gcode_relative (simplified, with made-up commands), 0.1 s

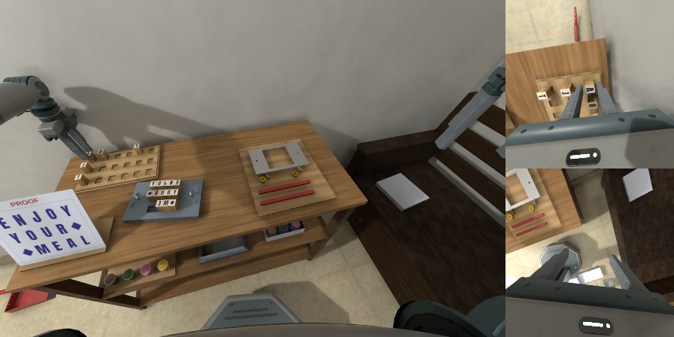R 388 -472 326, 0 0 -100, -30 -96 0, 102. L 707 617 57, 0 0 -100, 98 19 0, 34. Base. Camera 132 -5 588, 65 -4 -76, -6 -100 0

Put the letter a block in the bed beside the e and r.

T2 G91 G1 X0.1 Y0.3 Z-0.8
